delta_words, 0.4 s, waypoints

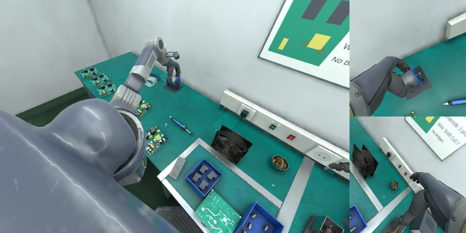R 440 409 80, 6 99 16, 34 -17 92, 96, tips 15 -22 117, 21 116 118, 4 116 120, -13 117 116, -27 111 98. L -5 475 697, 5 98 -17, -58 -11 -81, 41, tips 15 -17 124, 24 -73 125, 6 -73 125, -10 -43 56, -22 -42 51. Base. Head 46 49. Camera 682, 0 76 65, 100 0 0

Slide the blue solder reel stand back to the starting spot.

R right 0t500500500i500500500m500500500r500500500l499503497 L left 35 down 99 near 18 cw 6 close 14t504458485i498522494m499521492r500500500l500500500 B500500500
